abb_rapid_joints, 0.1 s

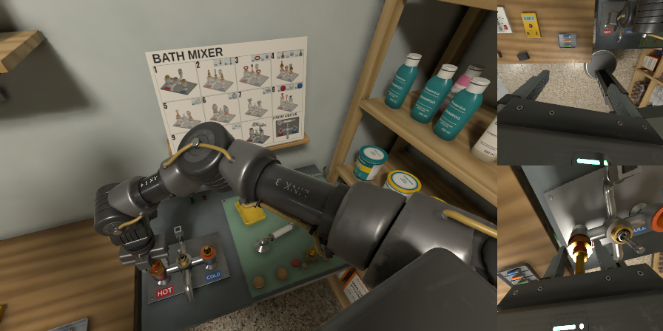R joints 84 -17 -122 63 -60 8 8, 501 69 101, 0 0 -100, -25 -97 0, 50. L joints 152 37 -123 123 -71 44 147, 400 271 531, 0 0 -100, -39 -92 0, 110. Torso joints 930. Base. Head -27 43. Camera 124 -38 767, 65 -33 -69, -46 -89 0
T_ROB_R: MoveAbsJ [83.9,-17.1,-122.4,62.8,-59.9,8.0,8.3], vmax, fine, tool0;
T_ROB_R: g_MoveTo 50.1;
T_ROB_L: MoveAbsJ [152.1,36.6,-122.7,123.2,-71.2,44.4,146.8], vmax, fine, tool0;
T_ROB_L: g_MoveTo 110.0;
Set_torso [930.4];
Set_base [0.0,0.0,0.0];
Set_head [-27.3,43.4];

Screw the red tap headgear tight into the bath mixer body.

T_ROB_R: MoveAbsJ [83.9,-17.1,-122.7,62.7,-59.6,8.1,-18.1], vmax, fine, tool0;
Set_base [0.2,0.0,0.0];
Set_head [-27.1,43.4];
